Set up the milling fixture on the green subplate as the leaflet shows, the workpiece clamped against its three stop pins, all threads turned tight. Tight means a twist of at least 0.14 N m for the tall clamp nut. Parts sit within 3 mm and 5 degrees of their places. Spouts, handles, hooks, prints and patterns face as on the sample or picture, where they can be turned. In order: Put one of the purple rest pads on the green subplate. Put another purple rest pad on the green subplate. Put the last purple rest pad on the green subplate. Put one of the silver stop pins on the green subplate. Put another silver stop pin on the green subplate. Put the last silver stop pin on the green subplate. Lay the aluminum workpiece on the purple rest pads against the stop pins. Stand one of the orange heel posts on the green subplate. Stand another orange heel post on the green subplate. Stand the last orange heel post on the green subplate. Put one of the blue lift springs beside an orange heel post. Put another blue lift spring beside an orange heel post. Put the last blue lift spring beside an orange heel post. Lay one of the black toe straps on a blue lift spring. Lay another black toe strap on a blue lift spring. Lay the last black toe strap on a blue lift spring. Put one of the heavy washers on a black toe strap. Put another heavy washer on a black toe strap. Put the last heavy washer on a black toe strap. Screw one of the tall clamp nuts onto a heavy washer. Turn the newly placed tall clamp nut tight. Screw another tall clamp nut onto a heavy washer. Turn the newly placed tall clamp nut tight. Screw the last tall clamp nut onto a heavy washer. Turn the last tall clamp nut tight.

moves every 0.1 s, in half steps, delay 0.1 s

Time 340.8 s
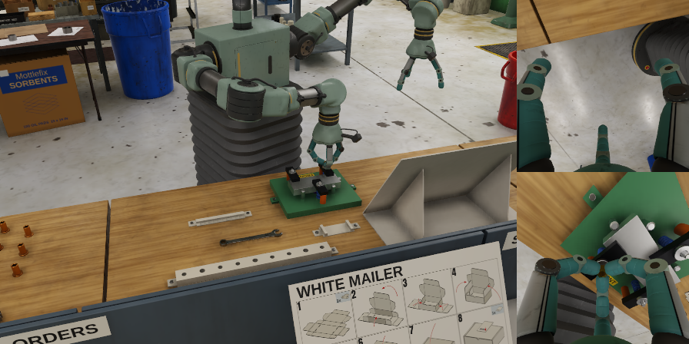C531 R549672554500600500415500447008t500487632i510506631m490506632e489603517 L633632623500600500417500444142t500582647i571459647m429459647e606559687

R499498502499642502500
R497498500499640502500e502544504
R497498500499640502500
R497498500498640499500
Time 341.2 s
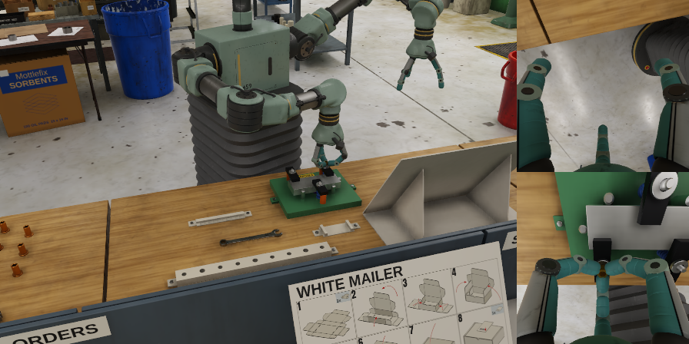C531 R549672554500600500406499535008t500488631i510506631m490506632e489610517 L633632623500600500417500444142t500582647i571459647m429459647e605559687

R497498500498640499500
R497498500499640502500
R499498502499640502500
R499498502499640502500e505546512
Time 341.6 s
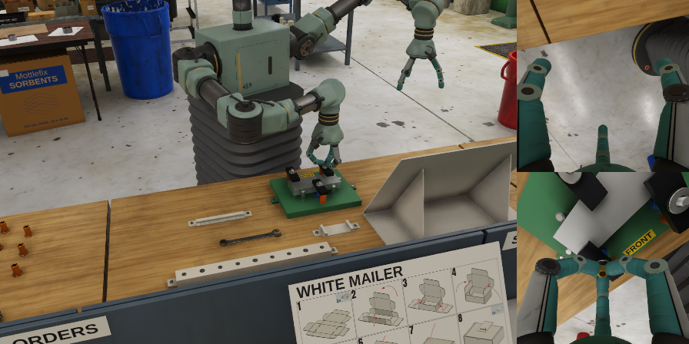C531 R549672554500600500461500592008t500488631i510506631m490506632e488617517 L633632623500600500417500444142t500582647i571459647m429459647e606559687

R497498500500640500500e502538510
R497498500500640500500e502524507
R497498500500638500500e505504504
R497498500499626502500
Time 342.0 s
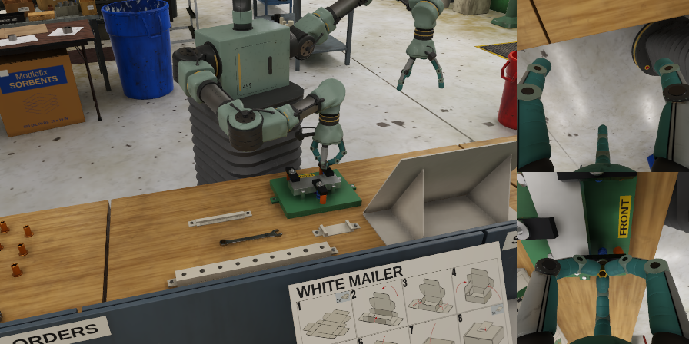C531 R549672554500600500530500595008t500487631i510506631m490506632e488623519 L633632623500600500417500444142t500582647i571459647m429459647e606559687

R497498500497608500500
R497498500500572500500
hold
R497498500500512500500
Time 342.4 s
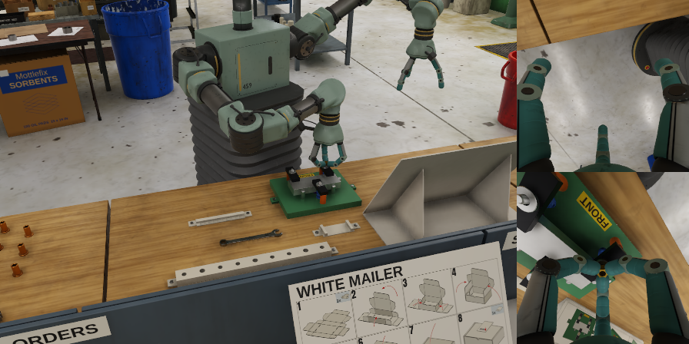C531 R549672554499600500587501549008t500487631i510506631m490506632e489625519 L633632623500600500417500444142t500582647i571459647m429459647e606559687

Ri492496495m509496493
hold
hold
Rt500503499i496498498m505498497
Rt500499500i499500500m500499500
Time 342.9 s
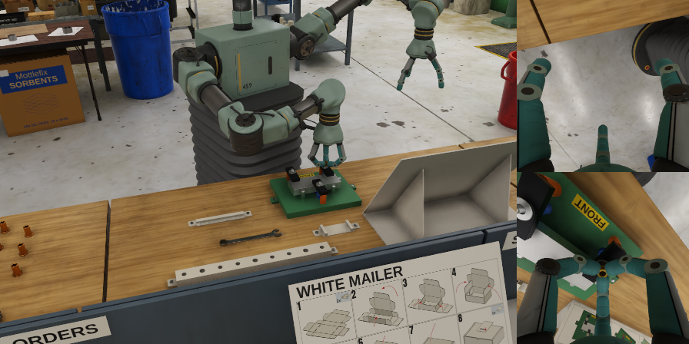C531 R549672554499600500590501544009t500487632i511506632m490506632e489625520 L633632623500600500417500444142t500582647i571459647m429459647e606559687

Rt500498500i501501500m499501500
Rt500497500i502501500m497501500
Rt500496500i503502500m497502500
Ri503502500m497502500
Rm497502500
Ri502501500
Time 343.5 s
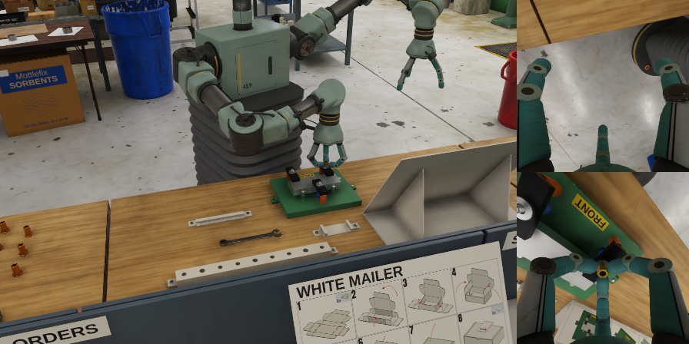C531 R549673554499600500590501544018t500482632i514509632m486508632e489625520 L633632623500600500417500444142t500582647i571459647m429459647e606559687

hold
Rt500499501i502500501m499501501
R497498500501484498500
R497498500501454498500
R497498500501420498500
R496496502500392500500
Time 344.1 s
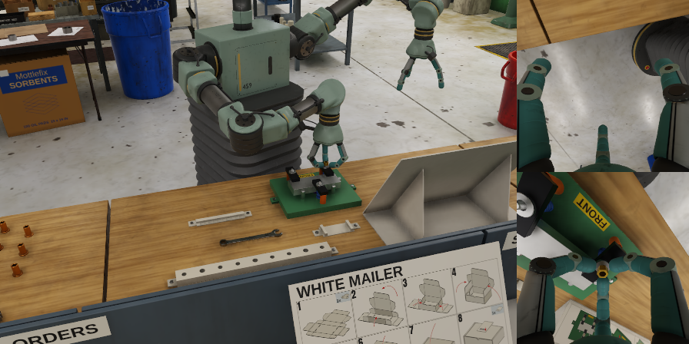C531 R549673554500600500586500551021t500481633i516509633m484509633e488625519 L633632623500600500417500444142t500582647i571459647m429459647e606559687

R497496500500376500500
R497496500500368500500
R497498500501366498500
R497498500501366498500
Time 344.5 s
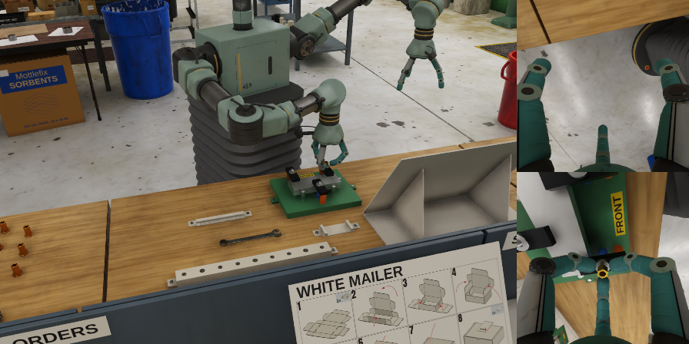C531 R549673554499600500536500593021t500481633i516509633m484509633e489618518 L633632623500600500417500444142t500582647i571459647m429459647e606559687

R497498500501366498500
R497496500501366498500
R497496500501366498500
R497496500500366500500
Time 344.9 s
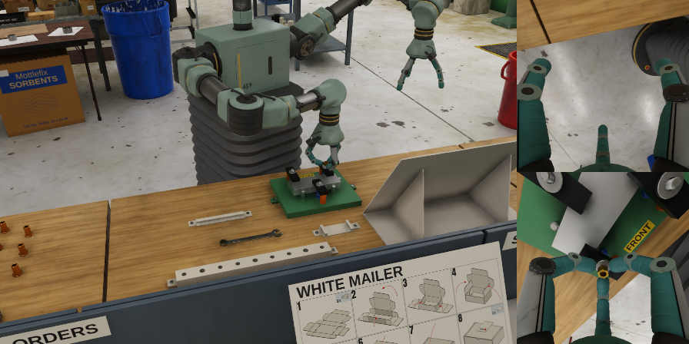C531 R549673554500600500460500591021t500481633i516509633m484509633e489611517 L633632623500600500417500444142t500582647i571459647m429459647e606559687

R497498500500366500500
R497498500500366500500
R497498500501366498500
R497496500501366498500
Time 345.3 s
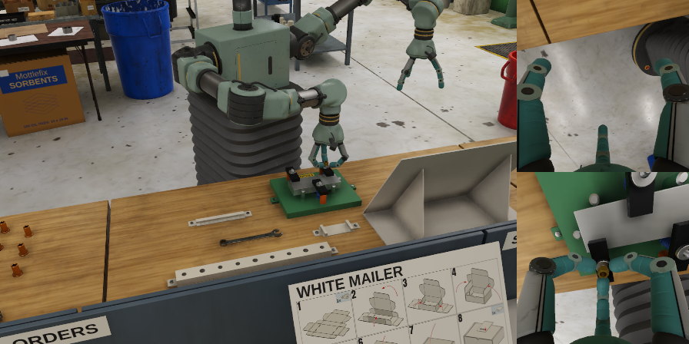C531 R549673554500600500407500537021t500481633i516509633m484509633e490604517 L633632623500600500417500444142t500582647i571459647m429459647e606559687

R497496500501364498500
R497496500500364500500
R497498500500366500500
R499498502500366500500e509480508
